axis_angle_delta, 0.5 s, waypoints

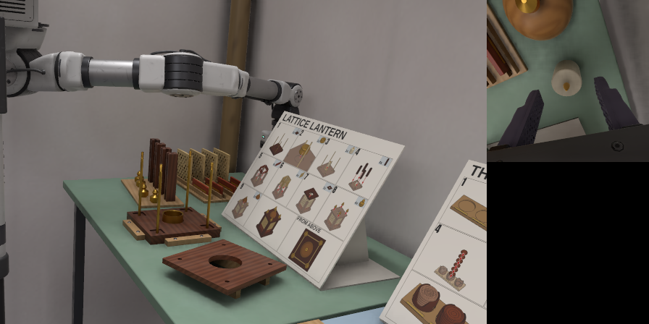R 836 -290 74, -1 0 -100, 88 -48 -1, 58. Base. Camera -308 -1157 420, 74 64 -22, 67 -74 9

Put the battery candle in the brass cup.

position: -0.3 0.0 -4.2; rotation: 0.69 0.70 0.20 0.2
base: 0.0 0.0 0.0
